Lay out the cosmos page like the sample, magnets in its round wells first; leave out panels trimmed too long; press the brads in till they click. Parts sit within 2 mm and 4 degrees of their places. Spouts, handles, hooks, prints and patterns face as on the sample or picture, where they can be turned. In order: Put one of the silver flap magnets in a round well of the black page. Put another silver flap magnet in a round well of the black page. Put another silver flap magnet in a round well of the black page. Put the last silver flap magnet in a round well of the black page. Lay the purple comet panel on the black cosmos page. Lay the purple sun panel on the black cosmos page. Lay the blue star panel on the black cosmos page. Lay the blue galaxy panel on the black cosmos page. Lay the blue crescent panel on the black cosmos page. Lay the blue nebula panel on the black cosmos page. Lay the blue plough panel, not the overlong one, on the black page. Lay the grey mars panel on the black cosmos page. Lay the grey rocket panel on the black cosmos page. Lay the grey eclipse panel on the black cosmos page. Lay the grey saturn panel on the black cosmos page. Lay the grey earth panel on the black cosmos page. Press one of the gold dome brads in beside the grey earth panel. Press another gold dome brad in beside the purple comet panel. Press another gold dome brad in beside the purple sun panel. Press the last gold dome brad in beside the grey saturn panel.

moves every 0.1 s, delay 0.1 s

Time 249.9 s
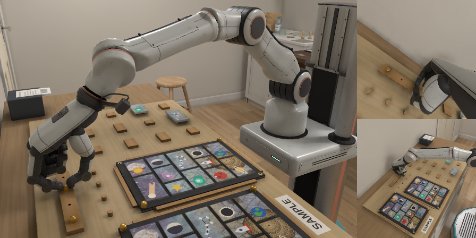C523 R438604400500600500409500459000t524552654i526579657m509562599r486557589l470556580e545529484

Rt501505498m500500496r500501496
R500498501m500500496r500501496l501501497
R500494501m500500496r500501496l500501497
R501490502m500500496l500501497
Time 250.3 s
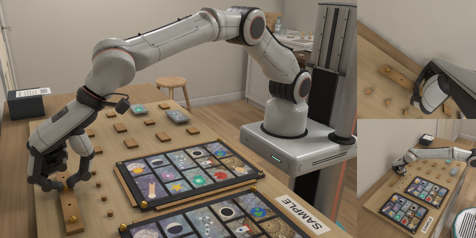C523 R437604400500600500409500459000t524552655i526579657m509562594r486558584l470557576e545529484

R506484508m500501497r499501497l500501497
R512480516
R519483527t501506498m500502498r500502499l500501499
R525491535t501505498r500502499
